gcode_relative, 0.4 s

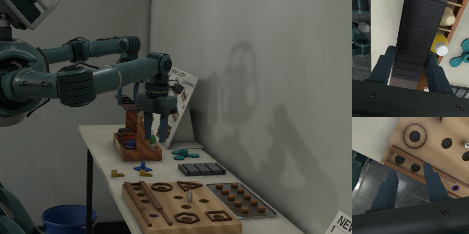R 430 -335 187, 1 0 -100, 66 -75 0, 39. L 455 151 197, -1 0 -100, 100 -6 -1, 44. Base. Camera 16 -1821 574, 30 93 -21, 95 -29 5

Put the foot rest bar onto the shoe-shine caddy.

T1 G91 G1 X0.0 Y0.0 Z0.0 A0.0 B0.0 C0.0 S39.2
T2 G91 G1 X36.2 Y-2.5 Z-5.6 A0.2 B-0.3 C0.0 S34.3
